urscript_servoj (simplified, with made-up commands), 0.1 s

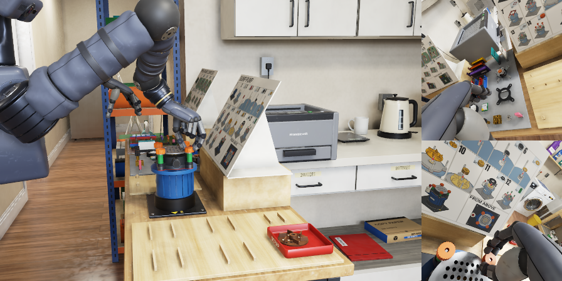R joints 129 23 -125 117 82 -82 127, 501 -130 194, 4 -2 -100, 77 -64 4, 16, tips 18 31 125, 24 59 125, 7 65 126, -10 43 56, -22 42 50. L joints 65 71 -41 126 70 -91 47, 473 307 239, 0 0 -100, -100 0 0, 96, tips 15 12 123, 21 -106 124, 4 -106 125, -13 -107 122, -28 -104 102. Torso joints 635. Base. Camera -63 -1149 446, 52 83 -20, 85 -53 -1
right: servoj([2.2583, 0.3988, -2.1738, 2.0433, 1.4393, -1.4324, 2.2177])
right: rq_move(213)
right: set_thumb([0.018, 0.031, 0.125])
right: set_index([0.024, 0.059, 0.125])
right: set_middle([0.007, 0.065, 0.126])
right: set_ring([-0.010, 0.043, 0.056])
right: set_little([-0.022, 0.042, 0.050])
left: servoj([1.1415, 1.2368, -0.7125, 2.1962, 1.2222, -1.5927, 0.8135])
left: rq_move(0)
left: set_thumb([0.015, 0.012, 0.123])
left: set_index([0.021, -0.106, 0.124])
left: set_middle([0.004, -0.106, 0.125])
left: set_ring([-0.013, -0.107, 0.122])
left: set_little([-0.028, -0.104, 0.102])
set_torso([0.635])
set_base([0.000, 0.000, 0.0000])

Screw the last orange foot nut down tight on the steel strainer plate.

right: servoj([2.2094, 0.2756, -2.1606, 1.8524, 1.6895, -1.6335, 2.5153])
right: rq_move(251)
right: set_thumb([0.019, 0.043, 0.121])
right: set_index([0.023, 0.056, 0.124])
right: set_middle([0.006, 0.054, 0.121])
right: set_ring([-0.011, 0.043, 0.056])
right: set_little([-0.021, 0.041, 0.051])
left: servoj([1.1456, 1.2340, -0.7113, 2.2000, 1.2234, -1.5982, 0.8177])
set_base([0.000, 0.000, -0.0001])
